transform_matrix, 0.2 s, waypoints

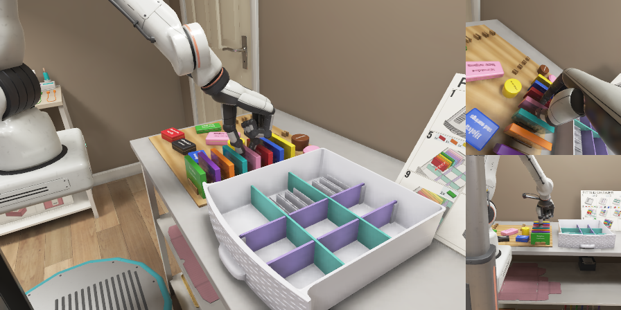R 553 -236 80, 1 1 -100, 100 0 1, 0, tips 21 52 177, 22 82 178, 9 61 102, -14 57 91, -30 56 81. Base. Camera 214 -832 406, 40 80 -45, 88 -47 -5
matrix: 0.005 1.000 0.010 0.553 1.000 -0.005 0.007 -0.236 0.007 0.010 -1.000 0.080; gripper: 0.000; thumb: 0.021 0.052 0.177; index: 0.022 0.082 0.178; middle: 0.009 0.061 0.102; ring: -0.014 0.057 0.091; little: -0.030 0.056 0.081
base: 0.000 0.000 0.000

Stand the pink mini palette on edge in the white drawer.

matrix: 0.005 1.000 0.011 0.553 1.000 -0.005 0.007 -0.237 0.007 0.011 -1.000 0.093; thumb: 0.022 0.065 0.173; index: 0.024 0.071 0.174; middle: 0.009 0.061 0.097; ring: -0.014 0.057 0.087; little: -0.029 0.057 0.077
